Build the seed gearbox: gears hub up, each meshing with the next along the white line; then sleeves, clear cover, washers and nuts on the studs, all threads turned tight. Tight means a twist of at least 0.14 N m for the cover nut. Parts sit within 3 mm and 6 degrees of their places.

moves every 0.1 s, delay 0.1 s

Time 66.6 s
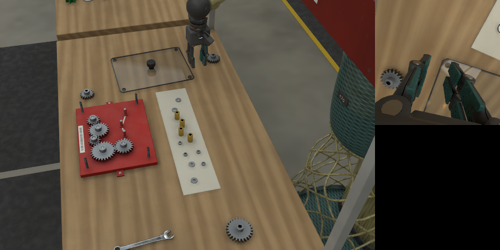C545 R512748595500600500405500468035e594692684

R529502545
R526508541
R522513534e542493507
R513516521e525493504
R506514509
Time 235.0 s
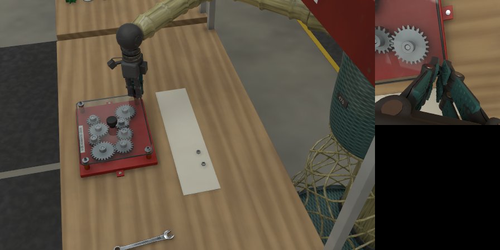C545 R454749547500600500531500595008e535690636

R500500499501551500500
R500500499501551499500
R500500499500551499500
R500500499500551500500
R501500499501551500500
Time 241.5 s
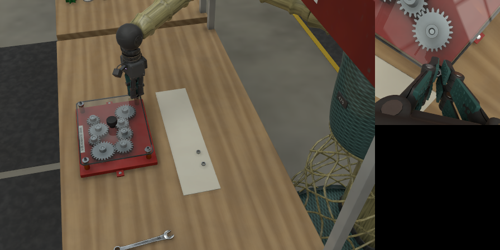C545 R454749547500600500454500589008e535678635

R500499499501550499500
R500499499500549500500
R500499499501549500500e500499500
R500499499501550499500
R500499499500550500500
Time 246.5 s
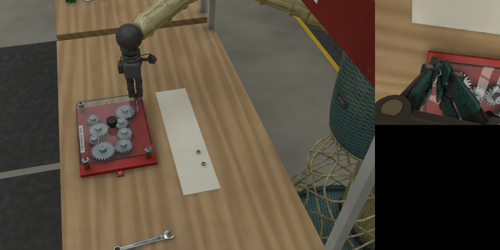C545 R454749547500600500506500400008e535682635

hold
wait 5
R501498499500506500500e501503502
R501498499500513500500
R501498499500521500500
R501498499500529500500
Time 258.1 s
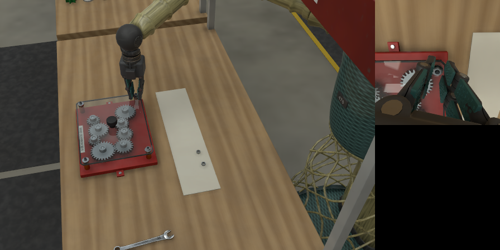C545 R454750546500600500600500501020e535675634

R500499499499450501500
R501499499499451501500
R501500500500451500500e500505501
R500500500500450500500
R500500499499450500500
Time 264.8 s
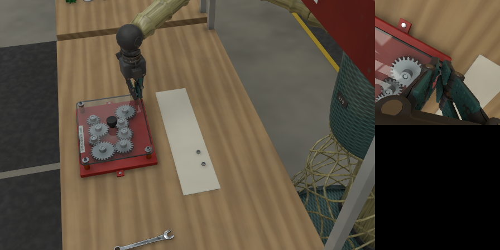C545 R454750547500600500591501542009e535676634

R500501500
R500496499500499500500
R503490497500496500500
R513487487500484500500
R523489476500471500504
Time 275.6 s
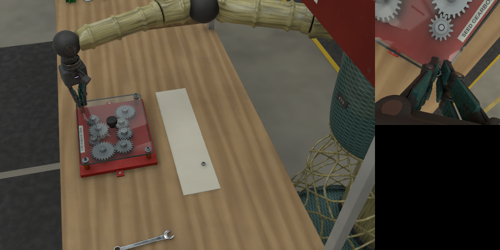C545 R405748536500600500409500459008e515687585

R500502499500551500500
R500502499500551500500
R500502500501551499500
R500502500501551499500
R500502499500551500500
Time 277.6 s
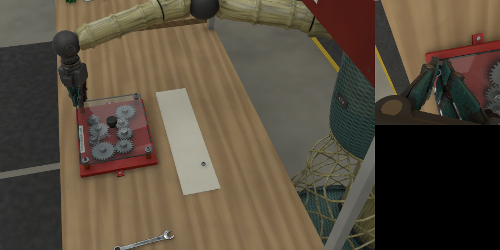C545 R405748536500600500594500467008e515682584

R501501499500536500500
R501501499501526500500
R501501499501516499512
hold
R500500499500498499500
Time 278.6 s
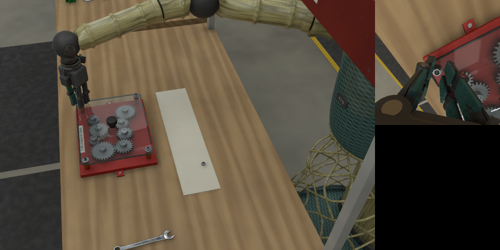C545 R405749535500600499589499454020e515680583

R500500499500452500500
R500500499500451500500
R500499499499450501500
R501499500499450501500
R501499500500451500500
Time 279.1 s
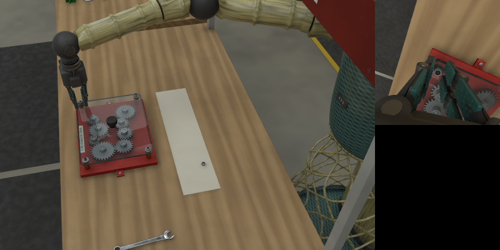C545 R405749535500600499590500544020e515682583

R500499499500451500500
R500499499500450500500
R501500500499450501500
R501500500499451501500
R500500500500451500500
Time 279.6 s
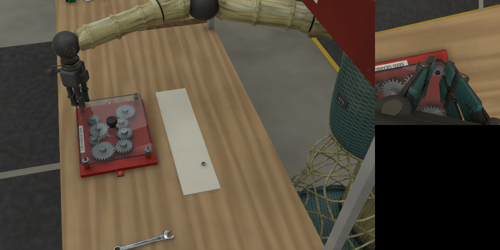C545 R405749536500600500517500599020e515683584

R500500499500451500500
R500500499499450500500
R501499500499450500500
R500499500500451501500
R500499500500451501500
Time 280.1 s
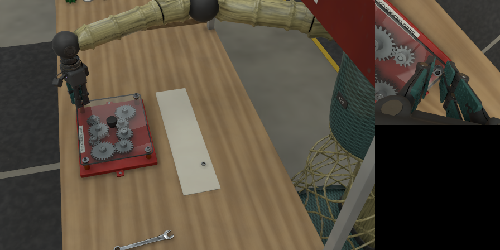C545 R405749536500600500430500571020e515684584

R501499499499450500500
R501499500499451500500
R500500500500451501500
R500500500500451501500
R500499500500450500500
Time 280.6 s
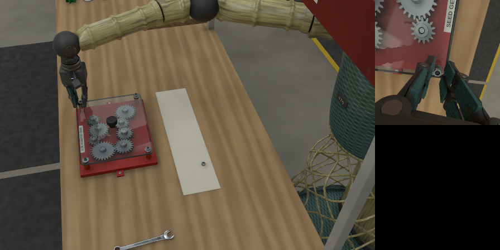C545 R405749535499600500401499485020e515685585

R500499500500450500500
R501499499500452500500
R501499499499455500500
R500499500499464500500
R500500500500475500480
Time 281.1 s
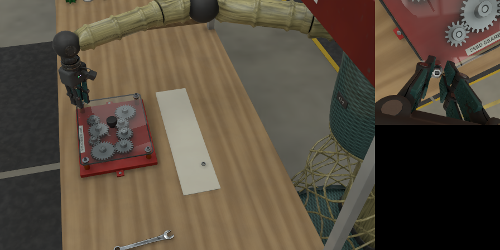C545 R405749535500600500450500413020e515686585

R500500500500487500500
R500500499500495500500
hold
hold
hold
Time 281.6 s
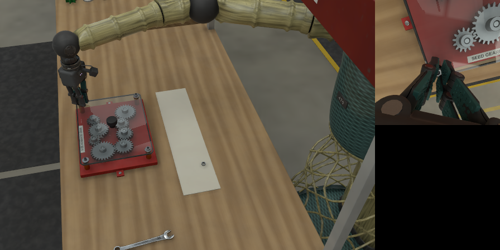C545 R405749536500600500466500406008e515686585

hold
R501500500500506501500
R501500500501513501500
R501500500501522500500
R501500499500530500500
R501500499500538500500
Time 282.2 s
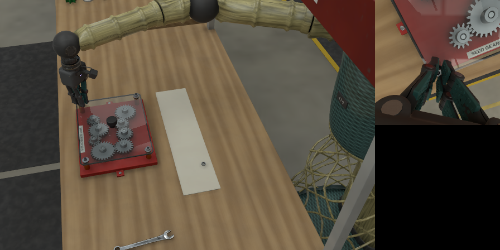C545 R405749536500600500449500414008e515686585

R501500500500545499500
R501500500501549499500
R501500500501550499500
R501500499500549499500
R501500500500549499500
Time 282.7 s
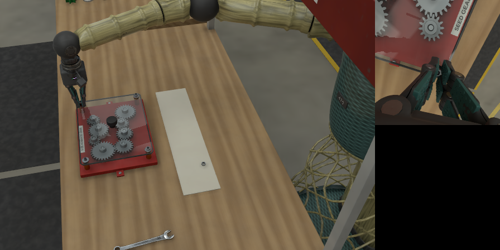C545 R405749536499600500402499482008e515685585

R501500500501550499500
R501500500501550499500
R501500500500549499500
R501500500501549499500
R501500500501550499500
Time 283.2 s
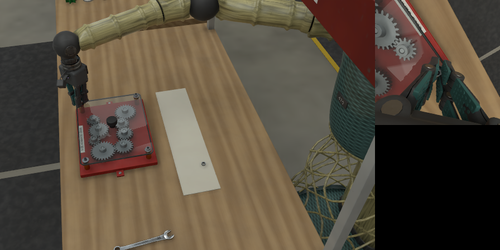C545 R405749536499600500427500569008e515684585

R501500499500550499500
R501500500500549499500
R501500500501549499500e499503498
R501500500501550499500
R501500500500550499500
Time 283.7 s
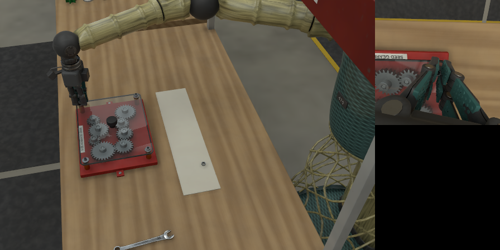C545 R405749536500600500513500599008e515683584

R501500500500549499500
R501500500501549499500
R501500499501550499500
R501501499501551499500e500488493
R501501499500552499500e500474487
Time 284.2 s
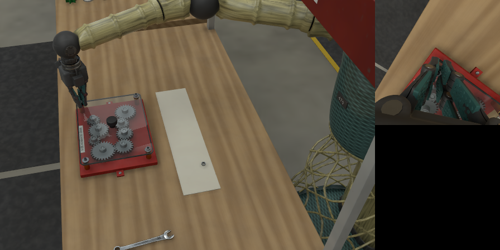C545 R405749536500600500588501547008e515682584

R501502499501553498500e503470481
R501502499501553498500e503475482
R501502499501549499500
R501502500501541499500
R501502500501532499500
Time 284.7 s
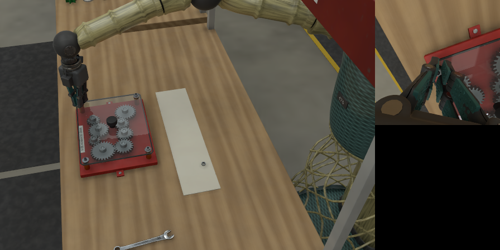C545 R405749536499600499592500460008e516669578

R501502500501523498500
R501502499501513499512
R501502499501503499500
R501501500500494499500
R501499499500485500500
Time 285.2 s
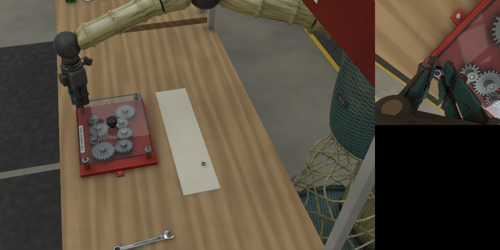C545 R405749536500600500565500424020e516669577

R501498499500476500500
R500499499500465500500
R500500500499456500500
R500499500499452500500
R500499500500449501500
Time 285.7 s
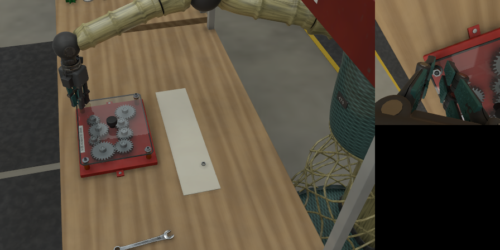C545 R405749535500600500595499468020e516671578

R501500499500448501500
R501500499499448500500
R500499500499448500500
R500499500499448501500
R500500500499448501500
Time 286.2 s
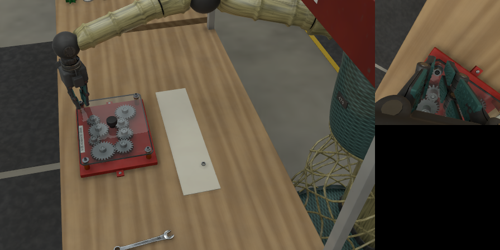C545 R405749535501600500579500562020e516674579

R500500500500448500500
R500500499500448500500
R501499499499448501500
R501499500499449501500
R500499500500449500500
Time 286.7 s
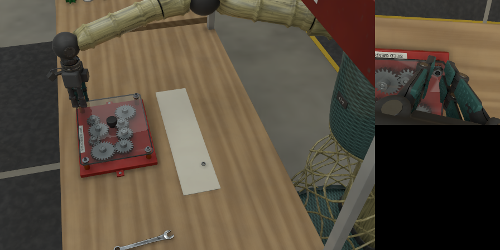C545 R405749535500600500491500600020e516676581

R500500499500448500500
R500500499499448500500
R501499500499448500500
R501499500499448501500
R500500500500449501500
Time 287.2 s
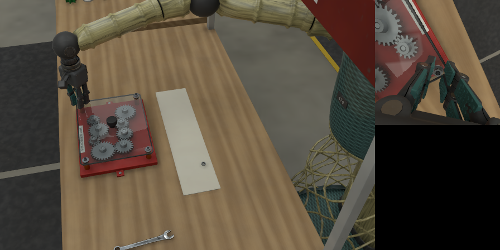C545 R405749536500600500412500547020e515679582

R500499500500450500500
R500499499500450500500
R500500499499451500500
R501500500499451500500
R501500500500452501500
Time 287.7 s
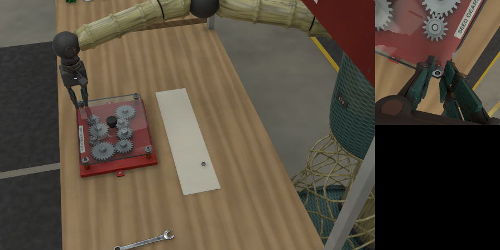C545 R405749535500600500411500455020e515681583

R500499499500456501500
R500499499500466500500
R500500499500477500480
R500500499500489500500
R501499500500497500500
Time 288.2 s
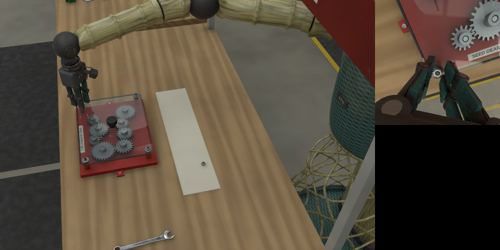C545 R405749535500600500462500407018e515682584

hold
R501498500500500500500
hold
hold
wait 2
R501498499500506500500
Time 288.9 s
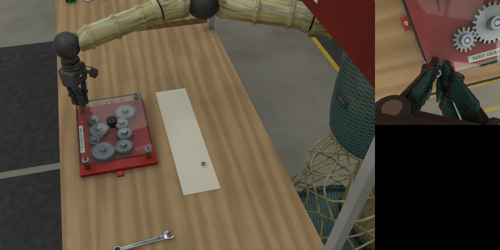C545 R405749536500600500465500406008e515682584

R501498499500513500500
R500498499500521500500
R501498500500529500500
R501498500500539500500
R501498500501546499500e501493496
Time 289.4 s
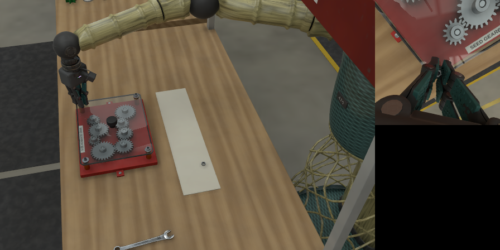C545 R405749536500600500432500426008e515681584

R501498499501549499500
R501498499501549499500e501492495
R501498500501550500500
R501498500501551499500
R501498500501552499500
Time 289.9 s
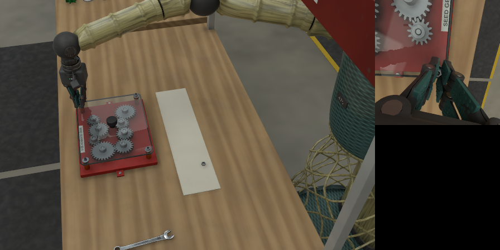C545 R405749536500600500401500512008e516678583

R501498499501552499500
R501499499501552499500
R501499499501552499500
R501499499501552499500
R501499500501551499500
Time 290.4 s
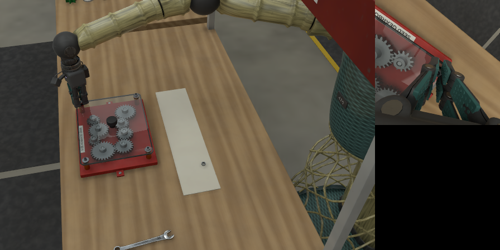C545 R405749536500600500456500590008e516676581

R501499499501552499500
R501499499501552499500
R501499499501552499500
R501499499501552499500
R501499499501552499500e500493493
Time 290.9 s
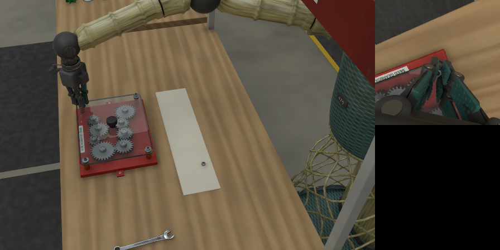C545 R405749536500600500551500586008e516674580

R501499499501552499500
R501499499501551499500
R501499500501551499500
R501499500501552499500
R501499499501552499500
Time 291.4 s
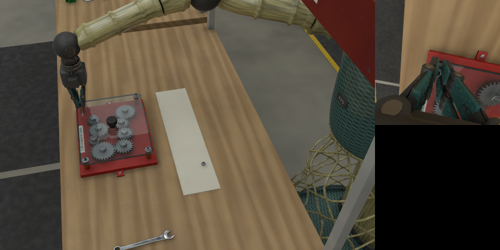C545 R405749536499600500599501515008e516671578

R501500499501551499500e501493491
R501500499500545499500
R501500499500537499500
R501500500500527499500
R501500500500517499512
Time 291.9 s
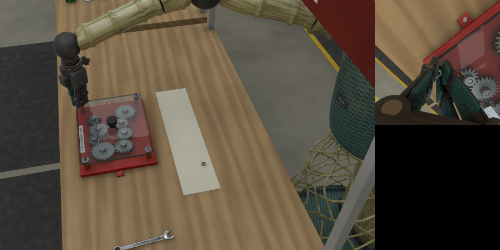C545 R405749536499600500571500430008e516667576

R501500499500508499500
hold
R500501501500499500500
R500501501500498500500
R500501500500498500500
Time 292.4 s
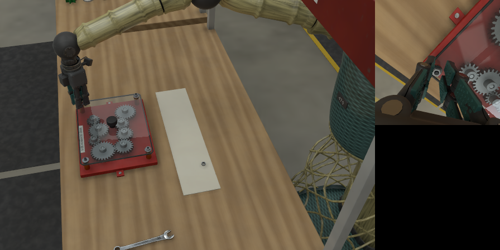C545 R405749535500600500564500423020e516667575

R500500499500497500500
R500500500500490500500
R500500500500480500500
R500500500499469500500
R500500500499459500500
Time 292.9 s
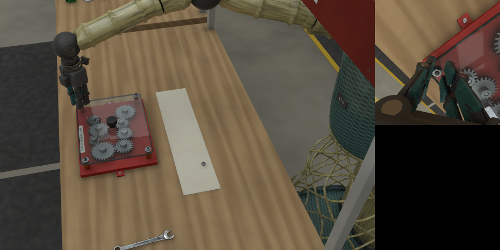C545 R405749535500600500580500439020e516668575

R501500500500453500500
R501500500500450501500
R500499499499448501500
R500499499499448500500
R500500499500449500500
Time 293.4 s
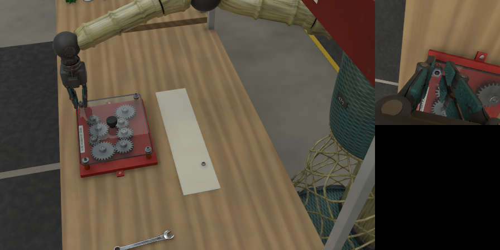C545 R405749536500600500596500527020e516671578

R500500499500448500500
R501499500499448500500
R501499500499448501500
R500499500499448501500
R500500500499448500500
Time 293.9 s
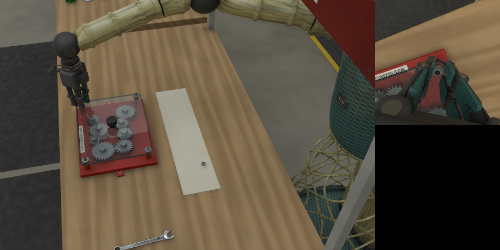C545 R405749535500600500530500595020e516674580

R500500499500448500500
R501500499500448501500
R501499499499449501500
R500499500499449500500
R500499500500448500500
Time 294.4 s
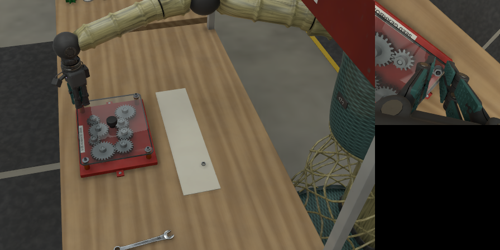C545 R405749535500600500437500577020e516676581

R500500499500448500500
R500500500499448500500
R501500500499448500500
R501499500499449501500
R500499500500449501500
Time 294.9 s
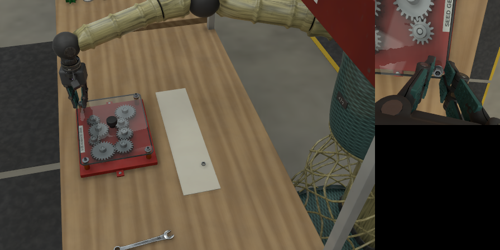C545 R405749535500600500401500489020e515679582

R500499500500450500500e500500498
R500500499500452500500
R500499499499454500500
R501499500499463500500
R501499500500474501480
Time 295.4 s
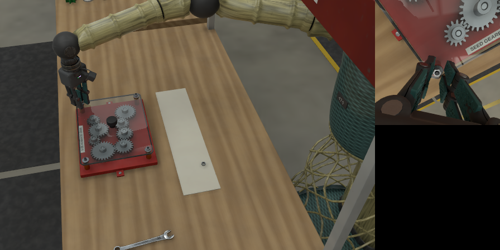C545 R405749536500600500447500415020e515680583

R500500499500485500500
hold
R501500499500499500500
hold
hold
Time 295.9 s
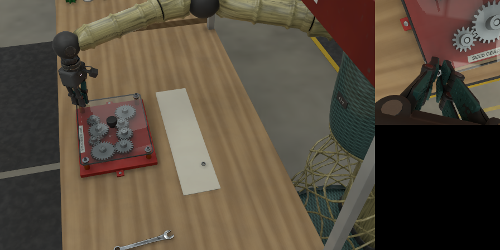C545 R405749536500600500465500406008e515680583

R500500499500506500500
R500500499501513500500
R500500500501522500500
R500500500500530500500
R500500500500539500500
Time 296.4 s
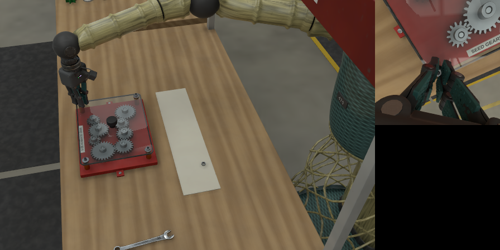C545 R405749536500600500442500418008e515680583

R500500500501546500500
R500500499501549500500e500491495
R500500499501551499500
R500500499501552499500
R500500500501552499500
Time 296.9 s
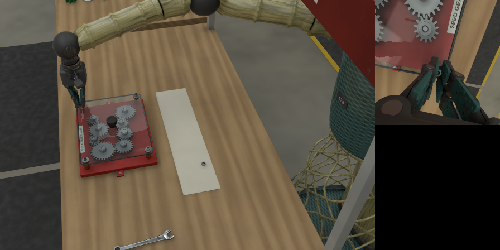C545 R405749536500600500401500485008e516677582

R500500500501551500500
R500500500501552500500
R500500500501552499500
R500501499501552499500
R500501499501552499500
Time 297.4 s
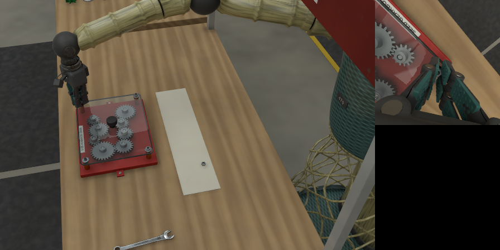C545 R405749536500600500441500581008e516676581

R500501499501552499500
R501501500501551499500
R501501500501551499500
R501501500501552499500
R501501499501552499500e500493493
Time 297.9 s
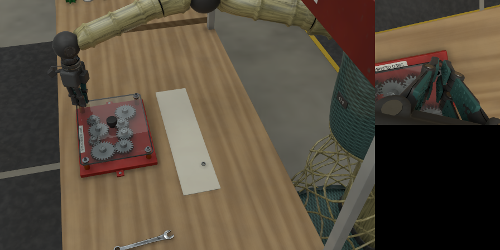C545 R405749536500600499535501594008e516673580

R501501499501552499500
R501501499501552499500
R501501500501552498500
R501501500501552498500
R501501499501552499500
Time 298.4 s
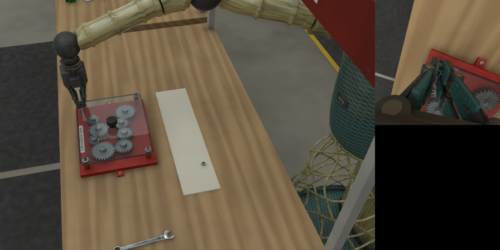C545 R405749536500600499598500522008e516670577

R501501499501552499500
R501501499501550499500
R501501500501543499500
R501501500501535499500
R501501500501525499500
